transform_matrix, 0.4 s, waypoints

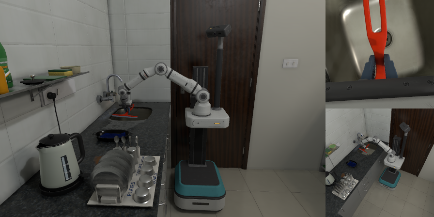R 3 -648 872, -35 7 -93, 20 98 0, 18. Base. Camera 1716 -201 1419, -96 -7 -29, -7 100 -2
matrix: -0.915 0.203 -0.348 0.003 0.191 0.979 0.070 -0.648 0.355 -0.003 -0.935 0.872; gripper: 0.018
base: 0.000 0.000 0.000

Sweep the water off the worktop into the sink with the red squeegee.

matrix: -0.922 0.116 -0.370 0.043 0.108 0.993 0.041 -0.637 0.372 -0.003 -0.928 0.893; gripper: 0.008
